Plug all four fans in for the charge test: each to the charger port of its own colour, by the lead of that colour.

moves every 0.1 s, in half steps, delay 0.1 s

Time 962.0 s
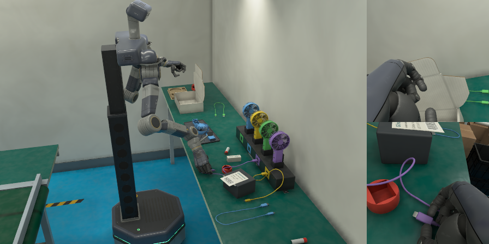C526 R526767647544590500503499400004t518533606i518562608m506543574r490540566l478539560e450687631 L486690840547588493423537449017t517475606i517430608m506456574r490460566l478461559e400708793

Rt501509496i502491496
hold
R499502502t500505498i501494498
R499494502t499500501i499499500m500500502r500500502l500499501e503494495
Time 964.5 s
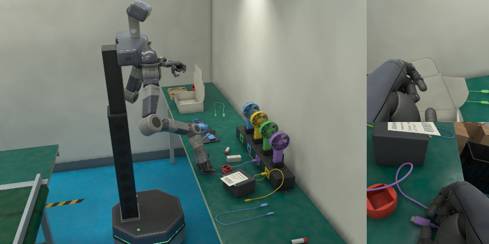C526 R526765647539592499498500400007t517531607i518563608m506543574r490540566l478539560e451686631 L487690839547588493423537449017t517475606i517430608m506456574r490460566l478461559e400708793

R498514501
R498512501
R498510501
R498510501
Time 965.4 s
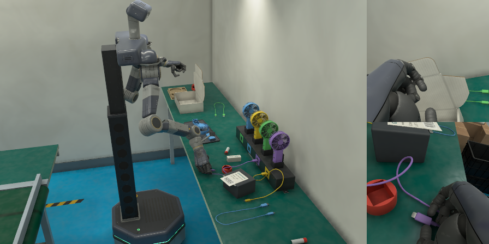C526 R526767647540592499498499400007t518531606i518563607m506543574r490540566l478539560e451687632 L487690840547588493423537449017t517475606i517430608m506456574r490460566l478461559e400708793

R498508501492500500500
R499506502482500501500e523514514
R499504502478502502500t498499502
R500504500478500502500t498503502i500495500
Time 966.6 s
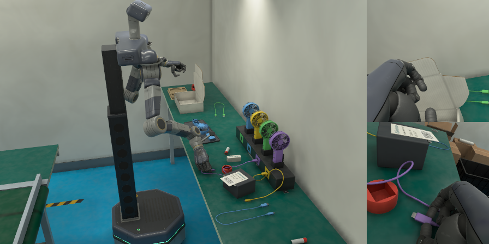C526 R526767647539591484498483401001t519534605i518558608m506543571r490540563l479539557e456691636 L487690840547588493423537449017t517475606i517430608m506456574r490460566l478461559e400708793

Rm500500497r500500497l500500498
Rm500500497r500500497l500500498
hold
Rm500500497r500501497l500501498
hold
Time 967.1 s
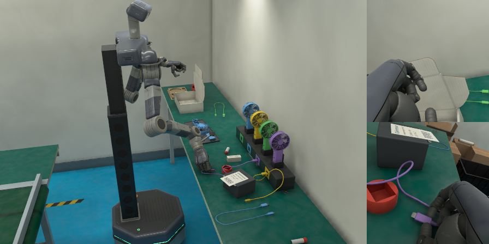C526 R526767647539591484498483401001t519534605i518558608m507543567r491540559l479539554e456691636 L487690840547588493423537449017t517475606i517430608m506456574r490460566l478461559e400708793

Rm500500497l500501498
Rm500501498r499501498
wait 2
R500508494506500500500m500501499r500502499l500501499
R500510494515500500500
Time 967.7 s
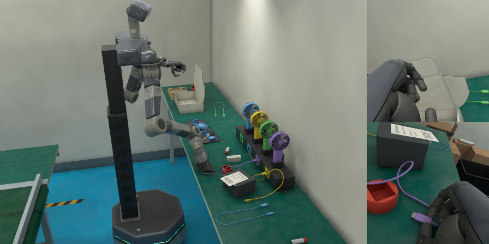C526 R526767647539591486498485401001t519535605i518558608m507544563r490542556l478541551e455690635 L487690840547588493423537449017t517475606i517430608m506456574r490460566l478461559e400708793

R500510494517500501500
R498512494517500501500
R498512494516500499500
R499512496515502500500
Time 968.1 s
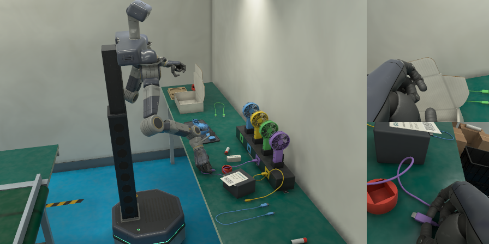C526 R526767647539592496498496400002t519534605i518557607m507545563r490543556l478541551e453689633 L487690840547588493423537449017t517475606i517430608m506456574r490460566l478461559e400708793

R499514498
R499514498504500501500
hold
hold
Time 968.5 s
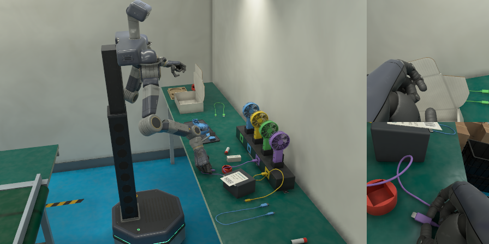C526 R526767647540592500498501400002t519534606i519557607m507545563r490543556l478541551e451687632 L486690840547588493423537449017t517475606i517430608m506456574r490460566l478461559e400708793

hold
R499508498
R499500498500500500500t499503499i500498499m500499502r500499502l500499501
R499496498t499500500i500502500m500499506r500499503l501498506
R499492498t499498500i499505500m500498508r500498508l501498505e503494495
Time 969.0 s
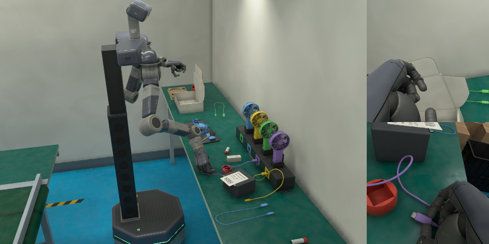C526 R526767647539592500498501400002t518534606i518557607m507545563r490543556l478541551e451687632 L487690839547588493423537449017t517475606i517430608m506456574r490460566l478461559e400708793

R498484499m500499508r500499505e502490493
R497480503499500498500t500501500i500499500m500500506r500498506l500500504e501494496
R498484509491504496500t501504499i501495499m500501502r500499502l500500502
R499492511484506494500t501505498m500500497r500500498l500501499
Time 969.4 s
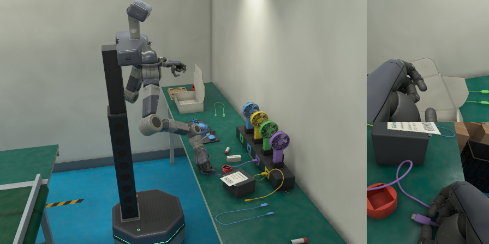C526 R526764647540592499498500400005t517532606i518562607m507543572r490541563l479539557e451686631 L487690839547588493423537449017t517475606i517430608m506456574r490460566l478461559e400708793

R501498510t499500500i500500501m500500501r500500501l500500501
Rt500501500i500499500m500500501r500500501l501500501
R498498501t500497501i500500501m500500503r500500503l501499503
Rt500500501i500501500
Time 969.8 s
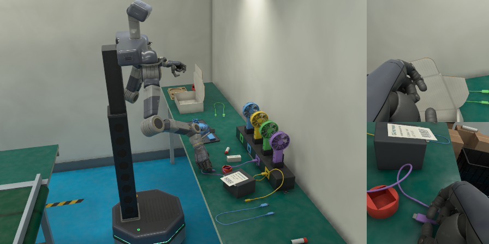C526 R526763648542590492495493400000t518535605i519558608m507543573r490540564l479539558e453689633 L487690839547588493423537449017t517475606i517430608m506456574r490460566l478461559e400708794

Rl500500501
hold
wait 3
R498502501
hold
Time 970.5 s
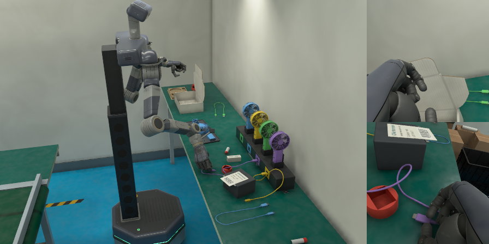C526 R526763648542590492495493400001t518535606i519559608m507543574r490540566l479539560e453689633 L487690839547588493423537449017t517475606i517430608m506456574r490460566l478461559e400708794

hold
hold
R497498497500502506500
R498500494501502512500
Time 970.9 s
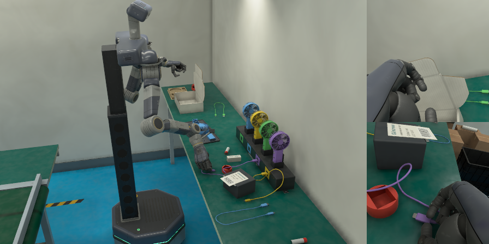C526 R526764648541591492495493400001t518535606i519559608m507543574r490540566l479539560e453689634 L487690839547588493423537449017t517475606i517430608m506456574r490460566l478461559e400708794

R499502496502500514500
R497504497503500512500
R497506497502500506500
R497508497
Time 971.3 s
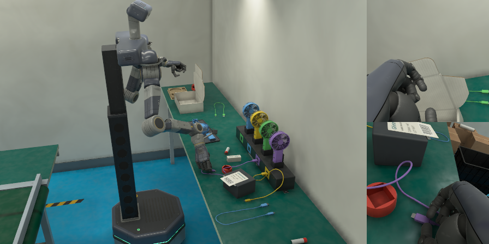C526 R525764647533594493495495400001t518535606i519559608m507543574r490540566l479539560e454689634 L487690839547588493423537449017t517475606i517430608m506456574r490460566l478461559e400708794

R498508499
R499506496
R499504496i499500501
R499506496i499501502
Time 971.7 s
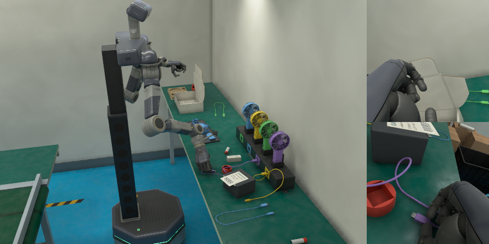C526 R525766646533594493495494400001t518535606i519558606m507543574r490540566l479539560e454689634 L487690839547588493423537449017t517475606i517430608m506456574r490460566l478461559e400708794

R499508496
R498510499i500499503
R498512499i500498503
R498514501
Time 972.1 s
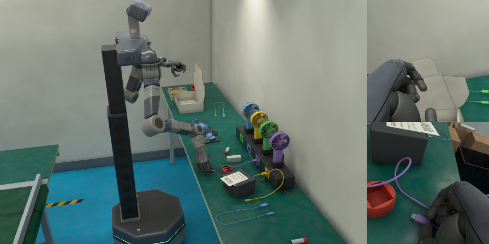C526 R525766646533594493495494400000t518534607i519557606m507543574r490540566l479539560e454689634 L487690840547588493423537449017t517475606i517430608m506456574r490460566l478461559e400708793

R499518502i500498502
R499520502t500501499i500498502
Ri500499503
hold
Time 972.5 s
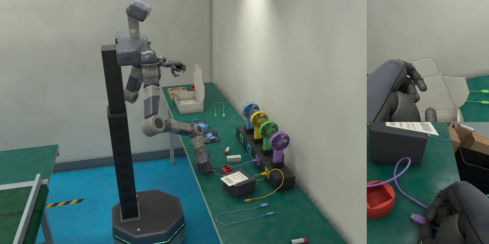C526 R525766646533594492495494400000t518533607i520552604m507543574r490540566l479539560e454689634 L486690840547588493423537449017t517475606i517430608m506456574r490460566l478461559e400708793

Ri499500504
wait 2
Ri499505505
Rt499504498i499503503m500500499l500500499
Rt500507497i500500502m500500497r500500497l500500497
Rt500508496i500498502l501500497
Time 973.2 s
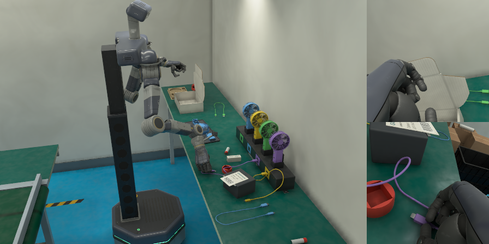C526 R525766646533594492495494400000t518534606i520552603m507543574r490540566l479539559e454689634 L486690840547588493423537449017t517475606i517430608m506456574r490460566l478461559e400708793

R498512501t500512494i500494500m500500497r500500497
R498506501t501514492i501492499m500500497r500500498l501500498
R498500501501500502500t500511494i500496501
R499498496t500504497i499504503m500500501r500500501l500500501
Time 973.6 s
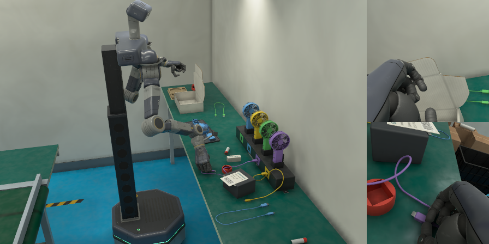C526 R525767647533594493495494400000t519537605i520549602m507543570r490540563l479539556e454689634 L487690840547588493423537448017t517475606i517430608m506456574r490460566l478461559e400708794

R499498496t499498501i498510505m499501503r500500502l500500503
Rt499495501i498512504m499501504r499501503
Ri498512505m500500502r500500502
R498506501i498510504m500500502r500500502l500500501
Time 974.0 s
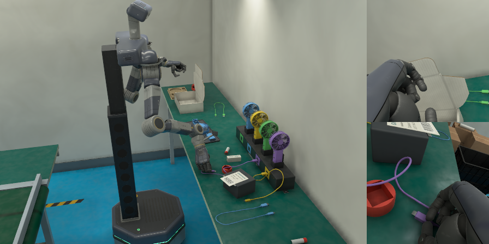C526 R525766646532594493495494400000t518536606i519555605m506544572r490540564l479539558e454689634 L487690839547588493423537449017t517475606i517430608m506456574r490460566l478461559e400708794

R498508501l500500501e506498500
R498512499i498507504m500500501
R499514498
R498516501i498507505
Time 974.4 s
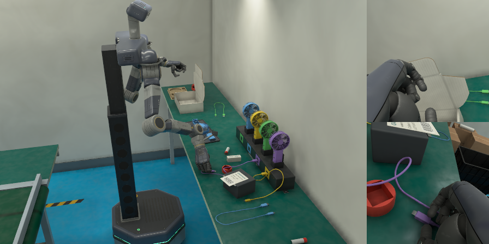C526 R525766646533594492495494400004t517533606i519560605m506544574r490540566l479539559e455689634 L487690840547588493423537449017t517475606i517430608m506456574r490460566l478461559e400708793

R498516501i498508506
Ri498508507
R498516501i498508508
Ri497509508
Ri497509509
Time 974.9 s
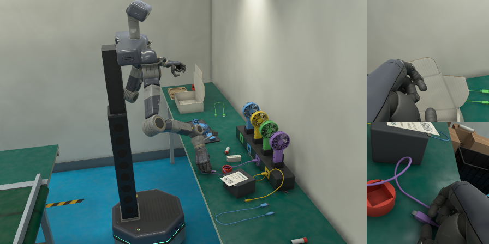C526 R525766646533594492495493400004t517533606i519560604m506544574r490540566l479539559e455689634 L487690840547588493423537449017t517475606i517430608m506456574r490460566l478461559e400708793

Ri497510509
Ri497510510
Ri497511510
hold
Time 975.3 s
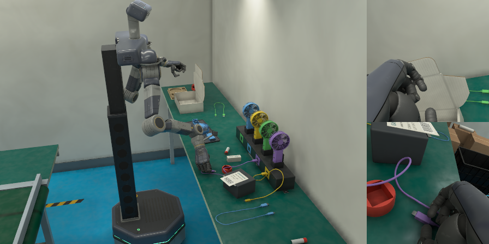C526 R525766646533594492495493400004t517533606i518560605m506544574r490540566l479539559e455689634 L486690840547588493423537448017t517475606i517430608m506456574r490460566l478461559e400708793

hold
R498512499i497512509
R498504499
R499498496
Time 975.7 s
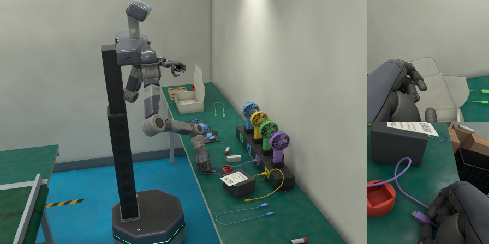C526 R525765647533594492495493400004t517533606i518560608m506544574r490540566l479539559e455689634 L486690840547588493423537448017t517475606i517430608m506456574r490460566l478461559e400708793

R499496496502502499500t500498500i497514505
R501498496503506497500i499507500
R499498496505512496500i501495495
R498500499503510497500i502491494
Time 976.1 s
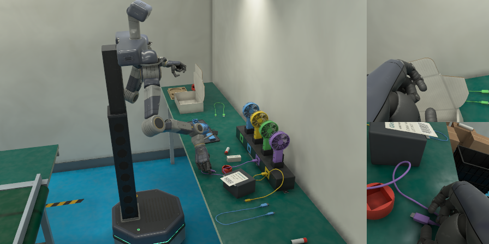C526 R525765646533594493492495400012t517531606i516573613m506544574r490540566l479539559e453689634 L487690839547588493423537449017t517475606i517430608m506456574r490460566l478461559e400708793

R498502501
R499506498
R500510500
R498512501
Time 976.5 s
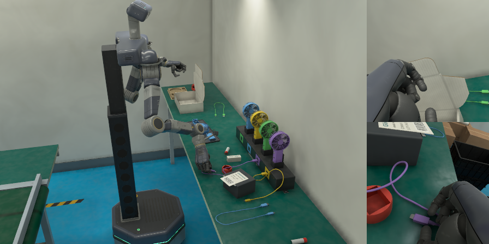C526 R525765645534594493489496401009t517530606i518565608m506544574r490540566l479539559e453690635 L487690839547588493423537449017t517475606i517430608m506456574r490460566l478461559e400708793

R498510501i500499500
R498508501
R498510501
Rt500499501
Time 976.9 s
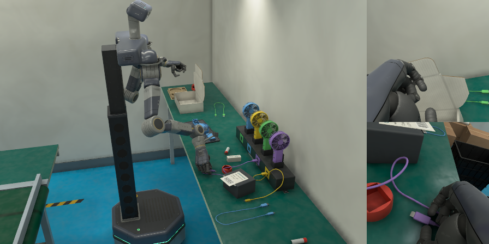C526 R525767646534594492489496401008t518531605i518564608m506544574r490540566l479539559e454690635 L487690839547588493423537449017t517475606i517430608m506456574r490460566l478461559e400708793

hold
Rt499499502
Ri500499500
R498506501498500501500t499499503
R500500500491500498500t499498503
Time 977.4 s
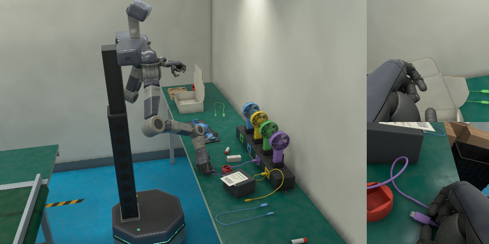C526 R525767645534594492489496401008t518531605i518564608m506544574r490540566l479539559e454690635 L487690839547588493423537449017t517475606i517430608m506456574r490460566l478461559e400708793

R500494500483502499500
R501494502479502498500e525512514
R503498503480502495500
R501500502487502498500
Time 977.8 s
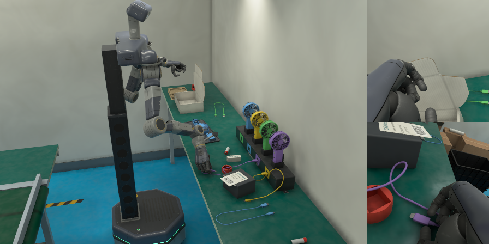C526 R526766645535592481488484402009t517530607i518564608m506544574r490540566l479539559e457693638 L487690839547588493423537449017t517475606i517430608m506456574r490460566l478461559e400708794

R499500502
hold
Rt500499500
Rt500504500i500496500
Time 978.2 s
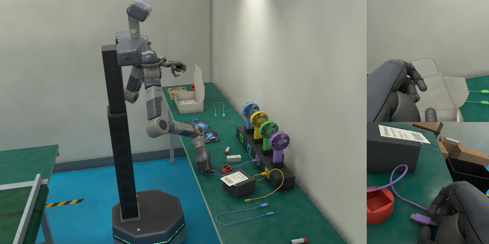C526 R526766645536591477487480403008t517530607i518564608m506544574r490540566l479539559e458693639 L487690839547588493423537449017t517475606i517430608m506456574r490460566l478461559e400708794

Rt500505499i500495500
Ri500495500
Ri501495500
Rt500498499i500499499
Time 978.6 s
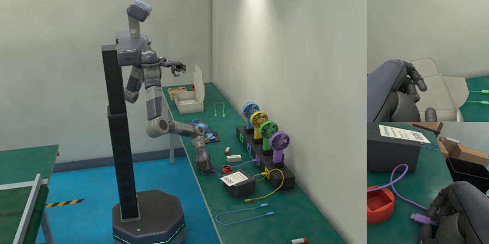C526 R526766645536591477487481403002t517534607i518559608m506544574r490540566l479539559e458693639 L487690839547588493423537449017t517475606i517430608m506456574r490460566l478461559e400708794

Rt501500499i501497498m500500499r500500499l500500499
Rt501503498i501495497m500500497r500500497l500500497
Rt501505498l501500497
Rm500500497r500500497
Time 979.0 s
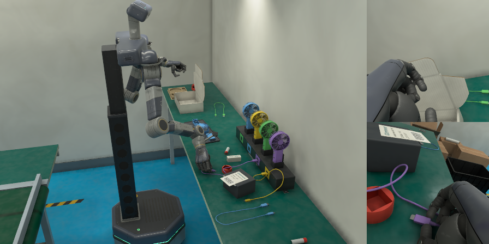C526 R526766645536591477487480403002t518534606i519557607m506544572r490540564l479539557e458693639 L487690839547588493423537449017t517475606i517430608m506456574r490460566l478461559e400708794

Rt500502499i500497499m500500497r500500497l501501498
Rm500500497l500500498
Rm500500497r500501498l500501498
hold
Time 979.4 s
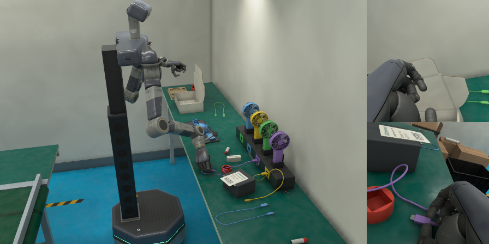C526 R526766645536591477487480403002t518534606i518558608m507544568r490541561l479540555e458693639 L487690839547588493423537449017t517475606i517430608m506456574r490460566l478461559e400708794

R498502499
hold
R498504501
R498506501
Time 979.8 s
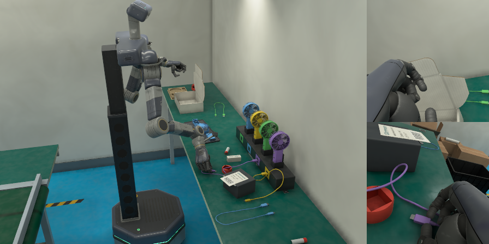C526 R526766645536591477487480403002t518534606i518558608m507544567r491541560l479540554e458693639 L487690839547588493423537449017t517475606i517430608m506456574r490460566l478461559e400708794

R500508500m500500501
R500510500m500501500
Rt500502500i501495498m500500499r499501499l500500499
R499512498t499502499m500500498r499501498
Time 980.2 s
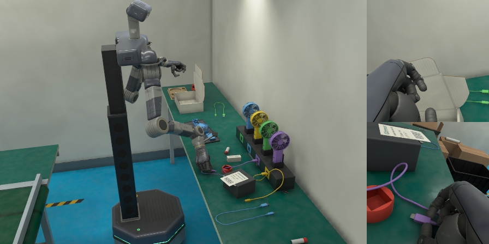C526 R526767645536590477487481403001t518535605i518558608m507544567r490541560l479540554e458694639 L487690840547588493423537449017t517475606i517430608m506456574r490460566l478461559e400708794

Rt499503499i501494497m500500497r500501497l500501498
hold
Rm500501498r500501498l500501498
hold
Rt499505498i501492496
Rt500509496i503488493
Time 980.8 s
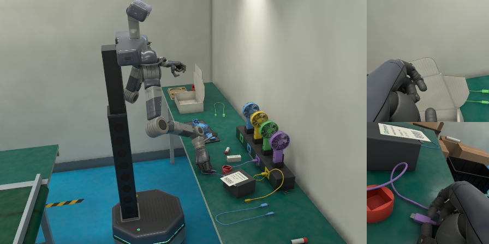C526 R526767645536591478487481403002t519535605i518558608m507545564r490543557l478542551e458693639 L487690840547588493423537449017t517475606i517430608m506456574r490460566l478461559e400708794

Rt500512495i503486492
Ri502485491
R499508498r500500499
R499500498m500500499
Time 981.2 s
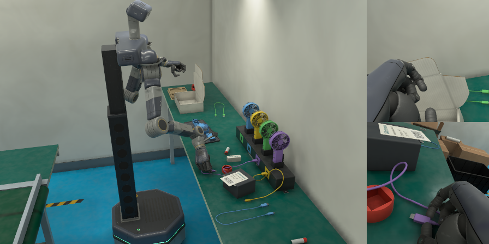C526 R526767645536591478487481403001t518535605i518558608m507545563r490543556l478542551e458693639 L487690840547588493423537449017t517475606i517430608m506456574r490460566l478461559e400708794

R498486499498500501500
R499470498
R503454497502500499500t501509496i502490494
R510436491506500498500t501505498i501493496e497474474
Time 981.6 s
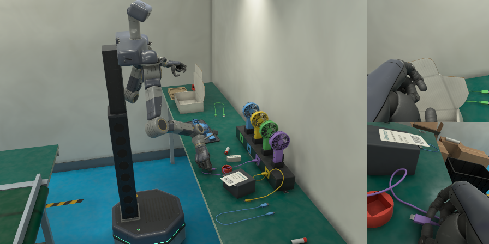C526 R526762645536591478487481403001t517535606i518557608m507545563r490543556l478542551e457693638 L487690839547588493423537449017t517475606i517430608m506456574r490460566l478461559e400708794

R515426487510500497500e495468468
R515436487510500497500
R514454490508500498500t501506498
R509476493
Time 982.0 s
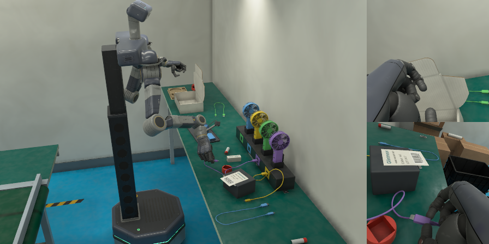C526 R529748643537591484487488402002t517534606i518557608m507545563r490543556l478542551e456687632 L487690839547588493423537449017t517475606i517430608m506456574r490460566l478461559e400708794

R501492498502500499500
hold
hold
hold
R509482489500496500500
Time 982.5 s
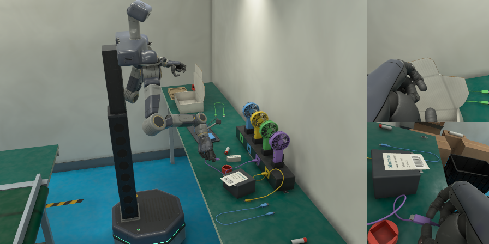C526 R530747642537592485487489401002t518534606i518557608m507545563r490543556l478542551e455686631 L487690839547588493423537449017t517475606i517430608m506456574r490460566l478461559e400708794

R523462477500490500500
R537448462500486500500
R548442451500482500500e507450467
R558448440500482500500e510448468
